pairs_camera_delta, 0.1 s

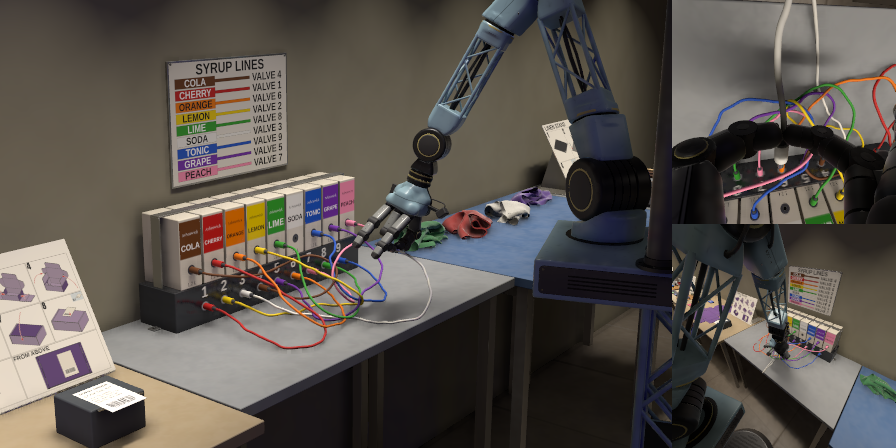R 141 65 2319, -32 92 23, -61 -2 -79, 0, tips 0 -14 158, 30 115 165, 0 9 161, -30 114 165. Base. Camera 781, 0 -97 -24

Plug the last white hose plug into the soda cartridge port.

position x=-51 y=-16 z=+20 rotation rx=-0.9 ry=-0.2 rz=-0.8 thumb thumb_x=+0 thumb_y=+4 thumb_z=-2 index index_x=+0 index_y=-1 index_z=+0 middle middle_x=+0 middle_y=-6 middle_z=-3 ring ring_x=+0 ring_y=-1 ring_z=+1 | base forward=+0 left=+0 turn_left=+0.0
